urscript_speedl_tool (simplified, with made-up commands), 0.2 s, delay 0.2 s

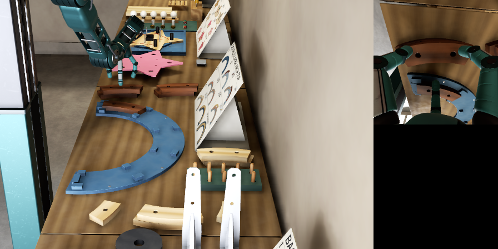R -259 855 2120, 0 100 -1, 90 -1 -44, 93, tips 0 -55 153, 47 27 153, -48 28 153. Base. Camera 1788, 1 45 89, 100 -2 0

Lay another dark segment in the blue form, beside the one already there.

speedl(in_tool([0.000, -0.006, 0.006, 0.00, 0.00, 0.00]), a=5)
rq_move(94)
set_thumb([0.000, 0.000, 0.000])
set_index([0.000, 0.000, 0.000])
set_middle([0.000, 0.000, 0.000])
set_base([0.000, 0.000, 0.00])
